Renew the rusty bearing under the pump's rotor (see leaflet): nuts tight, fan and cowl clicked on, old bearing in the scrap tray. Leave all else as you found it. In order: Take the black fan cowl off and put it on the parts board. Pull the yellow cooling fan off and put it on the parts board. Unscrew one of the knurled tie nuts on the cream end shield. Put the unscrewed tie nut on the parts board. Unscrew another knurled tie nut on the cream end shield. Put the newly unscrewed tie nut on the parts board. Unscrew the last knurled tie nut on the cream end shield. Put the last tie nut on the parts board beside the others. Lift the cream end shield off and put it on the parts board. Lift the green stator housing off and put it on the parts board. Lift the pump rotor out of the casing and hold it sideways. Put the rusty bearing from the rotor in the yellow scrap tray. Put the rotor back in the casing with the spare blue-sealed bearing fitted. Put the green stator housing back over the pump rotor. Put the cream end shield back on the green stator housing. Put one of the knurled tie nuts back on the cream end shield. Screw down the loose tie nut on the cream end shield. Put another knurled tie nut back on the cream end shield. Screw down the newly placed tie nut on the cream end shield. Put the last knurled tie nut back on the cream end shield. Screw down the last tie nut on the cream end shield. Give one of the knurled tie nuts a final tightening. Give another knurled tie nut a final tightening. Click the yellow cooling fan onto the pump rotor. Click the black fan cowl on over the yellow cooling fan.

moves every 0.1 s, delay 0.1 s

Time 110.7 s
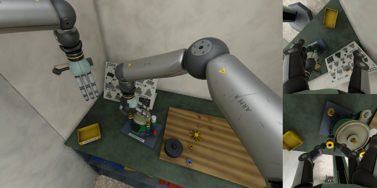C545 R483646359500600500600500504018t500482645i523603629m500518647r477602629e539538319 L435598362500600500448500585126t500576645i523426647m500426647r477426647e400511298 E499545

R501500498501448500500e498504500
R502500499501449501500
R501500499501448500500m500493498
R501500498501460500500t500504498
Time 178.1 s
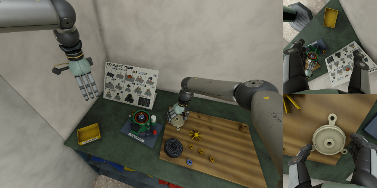C545 R561678375499600500401499487107t500440646i523562648m500564648r477563648e586568316 L435597362500600500448500585126t500576645i523426647m500426647r477426647e400511297 E499545

R488450496500509500500
R480452494500511500500t500497499
R474456493499513500500e494477503
R467462491499515500500
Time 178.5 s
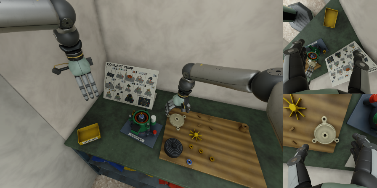C545 R554658374499600501400499503119t500431645i523567647m500567647r477568647e592557316 L435597362500600500448500585126t500576645i523426647m500426647r477426647e400511297 E499545

R462466489499516500500e484483506
R458472487499517500500e479477507
R454476487500518500500e473479508
R452482486500518500500e469484508
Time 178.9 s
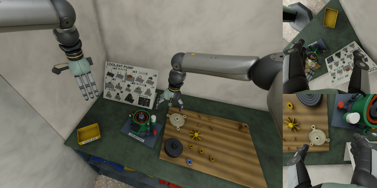C545 R537644369499600500404499527119t500430645i523567647m500567647r477568647e587547318 L435597362500600500448500585126t500576645i523426647m500426647r477426647e400510297 E499545

R451488486499516500500e466491508
R452493486499515500500e464500508
R451499486500514500500e465506507
R455506486500512501500e465505505
